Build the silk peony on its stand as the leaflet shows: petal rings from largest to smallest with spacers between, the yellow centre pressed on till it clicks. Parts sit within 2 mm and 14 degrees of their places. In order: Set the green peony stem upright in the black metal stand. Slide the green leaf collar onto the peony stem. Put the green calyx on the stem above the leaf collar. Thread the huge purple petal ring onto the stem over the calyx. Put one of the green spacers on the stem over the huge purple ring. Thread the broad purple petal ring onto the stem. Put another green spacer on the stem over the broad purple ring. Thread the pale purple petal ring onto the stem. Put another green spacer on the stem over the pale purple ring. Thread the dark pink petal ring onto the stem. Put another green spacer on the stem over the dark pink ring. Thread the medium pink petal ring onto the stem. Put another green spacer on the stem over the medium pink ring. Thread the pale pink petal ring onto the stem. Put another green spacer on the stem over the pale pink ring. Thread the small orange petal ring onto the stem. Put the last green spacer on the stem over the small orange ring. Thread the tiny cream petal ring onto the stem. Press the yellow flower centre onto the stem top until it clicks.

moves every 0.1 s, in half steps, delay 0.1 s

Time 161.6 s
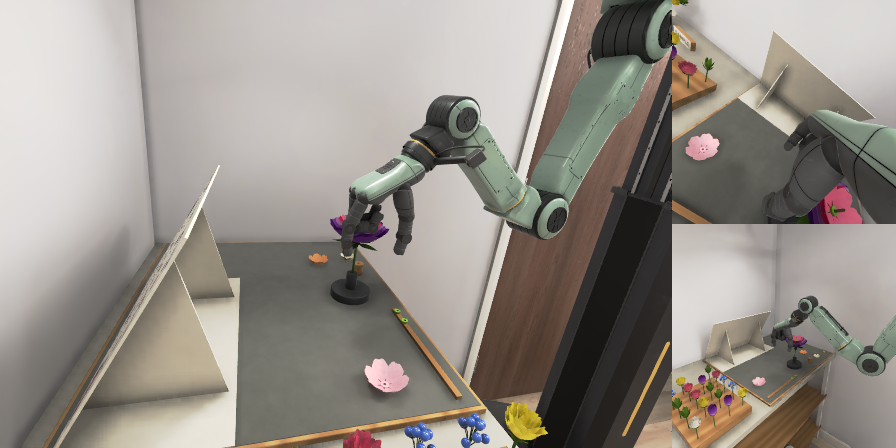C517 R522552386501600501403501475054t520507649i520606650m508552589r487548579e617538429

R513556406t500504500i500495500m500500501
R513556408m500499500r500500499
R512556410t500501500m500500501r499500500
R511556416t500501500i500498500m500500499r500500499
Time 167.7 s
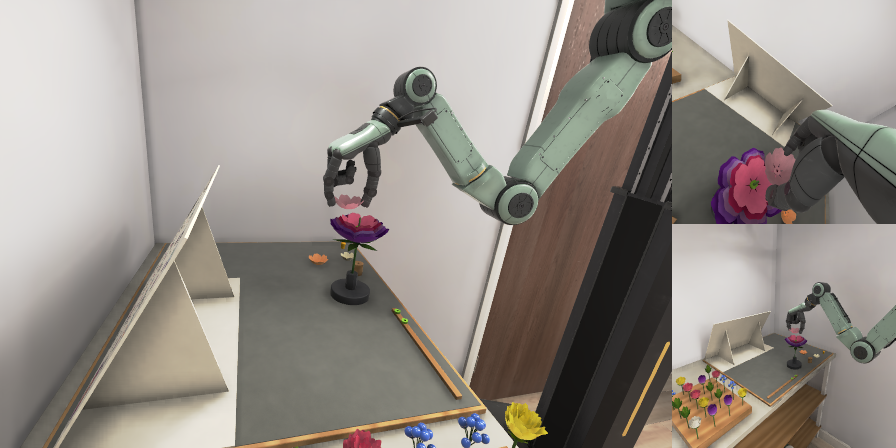C517 R510537420500600500403500474035t519519649i519592650m508553583r487549574e604534439

hold
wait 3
R518504492
R533506485
R534504486
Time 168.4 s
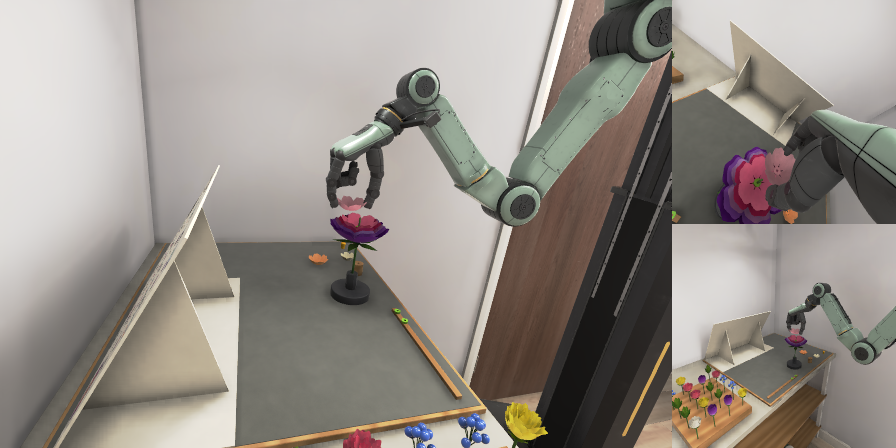C517 R513538419500600500403500475035t519519649i519592650m508553583r487549574e606535439

R527502490
R514504495
R504506499
R500506500
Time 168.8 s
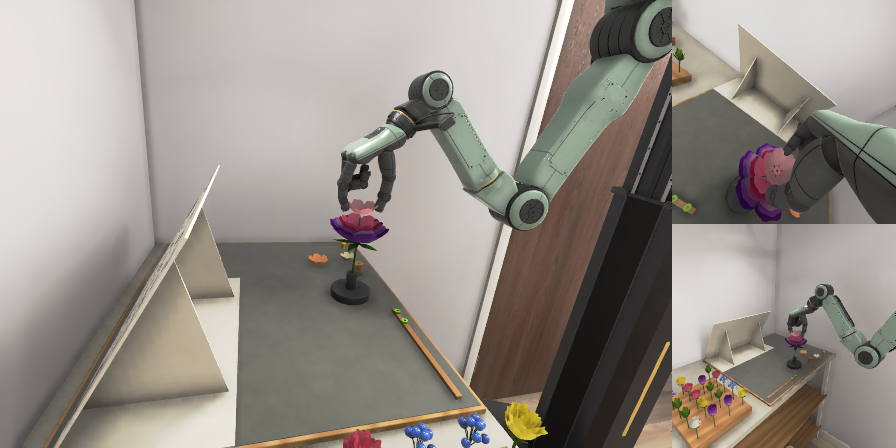C517 R518538417500600500403500475035t519519649i519592650m508553583r487549574e610537438

R500506500
R500506500
R500506500
R498506501
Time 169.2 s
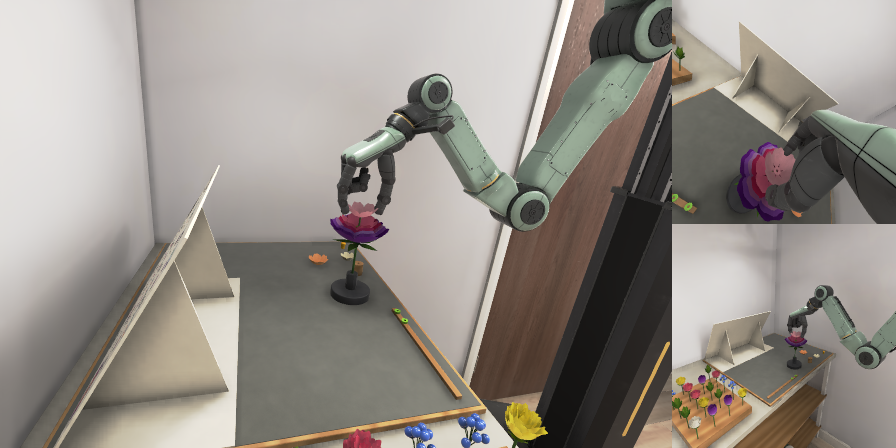C517 R518540417500600500403500474035t519519649i519592650m508553583r487549574e611537438

R498506501
R498508500
R500510500
hold
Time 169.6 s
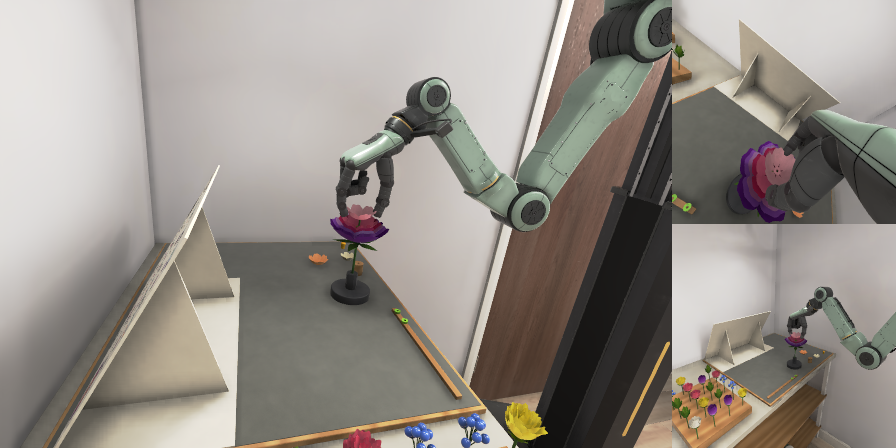C517 R517542417500600500403500474035t519519649i519592650m508553583r487549574e612537438

hold
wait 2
R500504500
R500506502t500503500i501497500
Rt500501500i500499500
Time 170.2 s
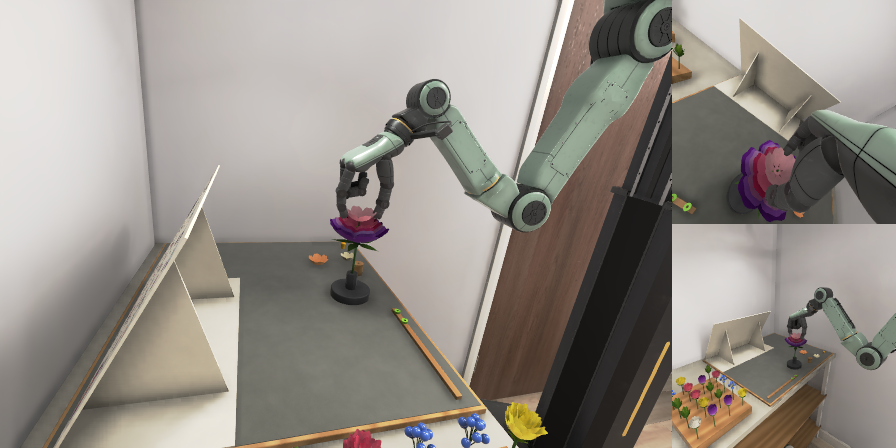C517 R517542417500600500403500475035t519519649i519592650m508553583r487549574e612538439

Rt500499500i500501500
hold
Rt500499500i500501500
Rt500499500i500501500
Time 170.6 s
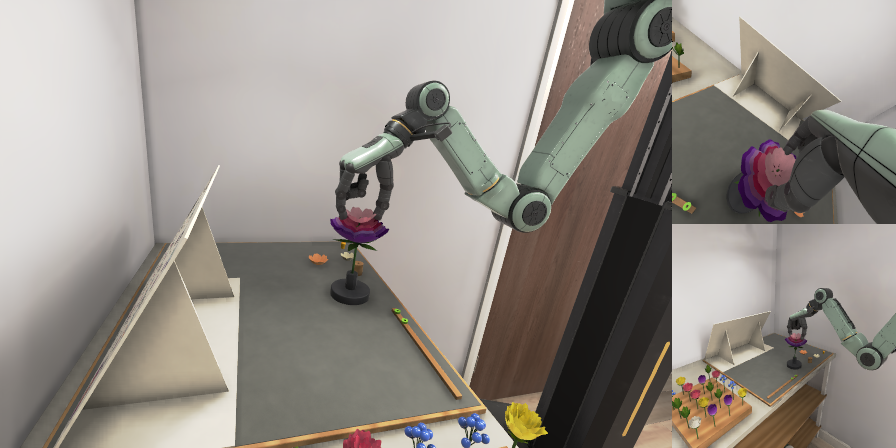C517 R517543417500600500403500474037t519518649i519594650m508553583r487549574e613538439

Rt500497500i500503500
Rt500495500i500505500m500500502r500500502
Rt500496500m500500504r500499504
Rt500498500m500500505r500499504
